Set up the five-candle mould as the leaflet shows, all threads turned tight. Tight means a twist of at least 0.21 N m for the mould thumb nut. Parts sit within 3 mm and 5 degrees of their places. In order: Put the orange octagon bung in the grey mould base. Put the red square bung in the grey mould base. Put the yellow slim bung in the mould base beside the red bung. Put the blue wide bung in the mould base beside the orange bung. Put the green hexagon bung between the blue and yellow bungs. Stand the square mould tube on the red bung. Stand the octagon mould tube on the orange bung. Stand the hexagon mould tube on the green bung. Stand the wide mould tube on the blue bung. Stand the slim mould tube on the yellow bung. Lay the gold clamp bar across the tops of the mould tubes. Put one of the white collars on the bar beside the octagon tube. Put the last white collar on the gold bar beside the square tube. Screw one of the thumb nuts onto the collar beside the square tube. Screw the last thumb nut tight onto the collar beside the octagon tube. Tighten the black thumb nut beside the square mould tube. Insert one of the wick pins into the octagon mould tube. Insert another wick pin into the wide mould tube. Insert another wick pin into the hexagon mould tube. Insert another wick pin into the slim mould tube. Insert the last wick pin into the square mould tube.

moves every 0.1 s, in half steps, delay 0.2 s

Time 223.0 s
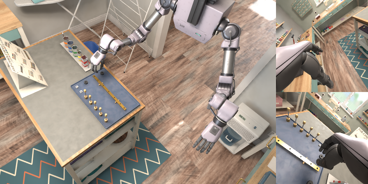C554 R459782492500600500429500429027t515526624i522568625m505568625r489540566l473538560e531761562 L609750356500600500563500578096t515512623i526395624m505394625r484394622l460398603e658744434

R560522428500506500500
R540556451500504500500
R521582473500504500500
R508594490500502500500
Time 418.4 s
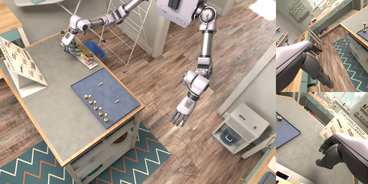C554 R403782534502600499434501425027t515525625i522567626m505568625r489540566l473538559e484747596 L581750392500600500563500578096t515512623i526395624m505394625r484394622l460398603e631744470

R541500409500494500500
R539498407500494502500
R539500405500494502500
R539500407500494500500
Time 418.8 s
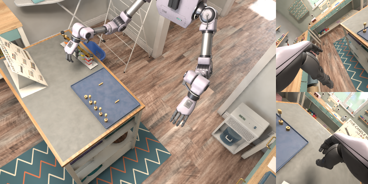C554 R412782513502600500437501422027t515525625i522567626m505568625r489540566l473538559e490748578 L581750392500600500563500578096t515512623i526395624m505394625r484394622l460398603e631744470

R541500405500492500500
R539500407500492502500
R539498407500494502500
R535498415500496500500
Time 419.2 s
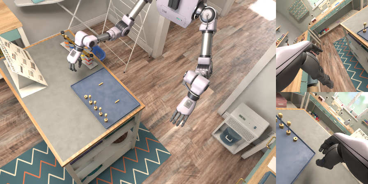C554 R421782492501600500441501419027t515525625i522567626m505568625r489540566l473538559e496744561 L581750392500600500563500578096t515512623i526395624m505394625r484394622l460398603e631744470

R528498433498496500500
R519500457498496502500
R509502482
R502500498500500500500
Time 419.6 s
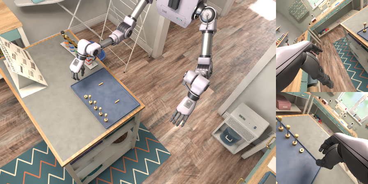C554 R428781473501600500444500417027t515525625i522567626m505568625r489540566l473538559e500737548 L581750392500600500563500578096t515512623i526395624m505394625r484394622l460398603e631744470

hold
R498500500
hold
hold
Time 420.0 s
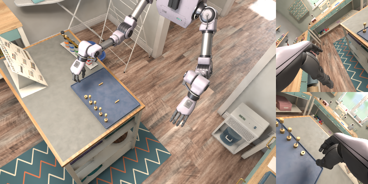C554 R429781471500600500445500416027t515525625i522567626m505568625r489540566l473538559e501736547 L581750392500600500563500578096t515512623i526395624m505394625r484394622l460398603e631744470

B501503500
B504514500
B508529500
B511542500
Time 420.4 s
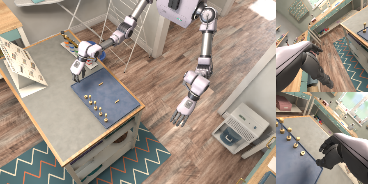C554 R430781471500600500445500416027t515525625i522567626m505568625r489540566l473538559e501736546 L582750391500600500563500578096t515512623i526395624m505394625r484394622l460398603e631744469

B513549501
B512548501
B510541500
B507529500
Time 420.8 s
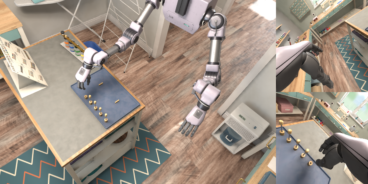C554 R442782454501600499445500416027t515525625i522567626m505568625r489540566l473538559e511736532 L594749375500600500563500578096t515512623i526395624m505394625r484394622l460398603e641744456

B504513500
hold
hold
hold
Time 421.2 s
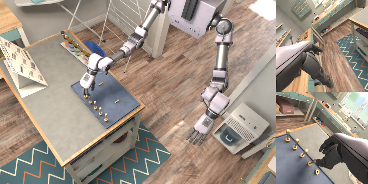C554 R448782445500600500445500416027t515525625i522567626m505568625r489540566l473538559e519736521 L600749367500600500563500578096t515512623i526395624m505394625r484394622l460398603e650744445

hold
hold
R500514500
R498528502
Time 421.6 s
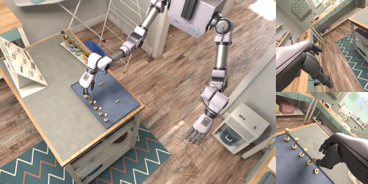C554 R448781446500600500445500416027t515525625i522567626m505568625r489540566l473538559e519736522 L600750367500600500563500578096t515512623i526395624m505394625r484394622l460398603e649744445

R498528502
R498518500
R500510500
R500506500
